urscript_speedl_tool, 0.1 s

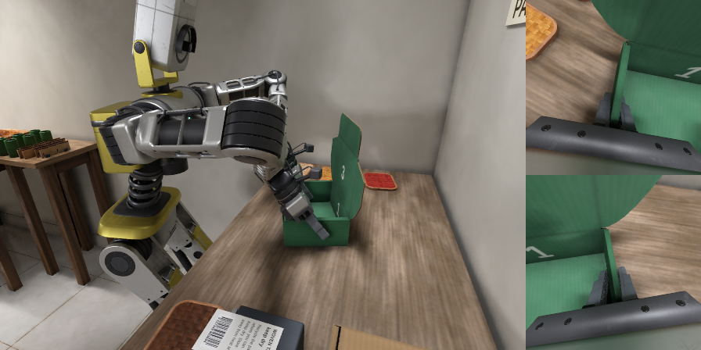R 137 422 633, 62 77 -17, -3 -19 -98, 20. L 137 436 869, 54 84 2, -4 5 -100, 11. Base. Camera 465, -1 38 92, 100 3 0

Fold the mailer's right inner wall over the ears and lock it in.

speedl(in_tool([0.000, 0.000, 0.000, 0.00, 0.00, 0.00]), a=5) # right
rq_move(212) # right
speedl(in_tool([0.000, 0.000, 0.000, 0.00, 0.00, 0.00]), a=5) # left
rq_move(232) # left
set_base([0.000, 0.000, 0.00])
